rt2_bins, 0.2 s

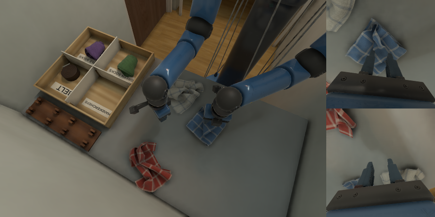R 482 -214 86, 0 1 -100, -49 -87 -1, 37. L 393 -15 51, 1 -1 -100, -34 94 -1, 31. Base. Camera 665 -63 731, -30 -22 -93, -50 87 -4

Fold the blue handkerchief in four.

0 130 125 128 127 128 127 154 130 130 127 129 129 133 171 128 128 128
